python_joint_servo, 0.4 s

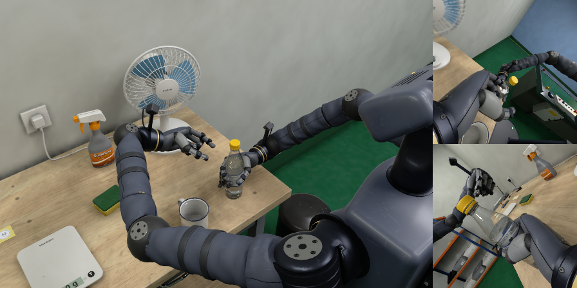R joints 77 24 -126 65 34 61 130, 507 8 970, -64 77 -3, 77 64 0, 12, tips 15 28 121, 20 60 122, 5 50 122, -12 57 120, -28 85 110. L joints 69 28 -60 59 129 -87 4, 545 69 1099, -80 -48 -37, -57 80 19, 34, tips 15 -13 124, 15 -80 125, 6 -44 75, -10 -40 66, -21 -39 60. Torso joints 751. Camera -119 570 1849, 59 -47 -66, -62 -78 0
right.servo_j([1.338, 0.427, -2.196, 1.129, 0.591, 1.072, 2.270])
right.gripper.move(0.012)
right.move_thumb(0.015, 0.028, 0.121)
right.move_index(0.020, 0.060, 0.122)
right.move_middle(0.005, 0.050, 0.122)
right.move_ring(-0.012, 0.057, 0.120)
right.move_little(-0.028, 0.085, 0.110)
left.servo_j([1.207, 0.487, -1.053, 1.028, 2.254, -1.521, 0.063])
left.gripper.move(0.034)
left.move_thumb(0.015, -0.013, 0.124)
left.move_index(0.015, -0.080, 0.125)
left.move_middle(0.006, -0.044, 0.075)
left.move_ring(-0.010, -0.040, 0.066)
left.move_little(-0.021, -0.039, 0.060)
torso.move(0.751)

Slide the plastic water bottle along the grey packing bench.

right.servo_j([1.344, 0.430, -2.197, 1.137, 0.590, 1.066, 2.268])
right.gripper.move(0.000)
right.move_thumb(0.018, 0.054, 0.113)
right.move_index(0.020, 0.048, 0.118)
right.move_middle(0.005, 0.042, 0.118)
right.move_ring(-0.011, 0.052, 0.118)
left.servo_j([1.174, 0.341, -1.132, 0.787, 2.553, -1.469, -0.107])
left.move_middle(0.006, -0.044, 0.074)
